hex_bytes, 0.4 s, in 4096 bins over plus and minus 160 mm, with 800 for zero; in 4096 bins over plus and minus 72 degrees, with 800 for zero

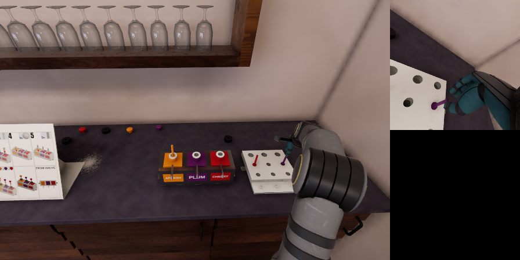R 398 552 541, 0 100 0, 47 0 89, 20, tips 13 23 104, 18 56 106, 3 56 105. Base. Camera 662, 0 63 78, 100 0 0

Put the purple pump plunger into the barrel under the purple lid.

8007FB8F5800800800BFA800800800800800800800800800800800800
